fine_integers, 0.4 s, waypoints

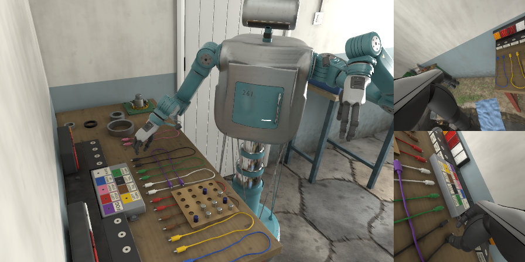R 380 -427 913, -7 -28 -96, 90 -42 6, 12, tips 15 28 124, 16 66 125, 6 44 74. L 489 265 1215, 0 0 -100, -100 0 0, 96, tips 15 12 123, 21 -106 124, 4 -106 125. Base. Camera 1286 83 1578, -84 -25 -49, -30 95 3
38027,-42740,91254,24727,15570,-3130,1230,1510,2768,12381,1561,6627,12539,611,4370,7439,48918,26464,121501,-22211,22209,6,9600,1521,1199,12310,2117,-10566,12424,411,-10620,12530,0,0,0

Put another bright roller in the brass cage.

47172,-30418,91079,22408,18227,-3043,1245,1516,2821,12380,1552,6600,12532,596,4331,7414,48930,26484,121482,-22216,22217,-3,9600,1520,1199,12310,2117,-10566,12424,411,-10620,12530,-4,2,2
